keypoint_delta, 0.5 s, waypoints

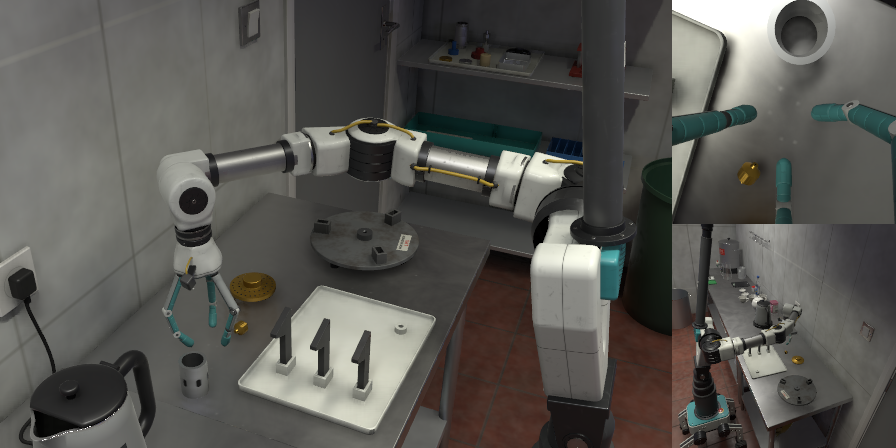R -215 843 1063, 5 100 0, -85 5 52, 58, tips 0 -35 199, 31 18 200, -31 18 200. Base. Camera 897, 1 50 87, 100 -2 0

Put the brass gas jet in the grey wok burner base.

R509497510480498557564489530t500522496i474485494m526485494 B500500500
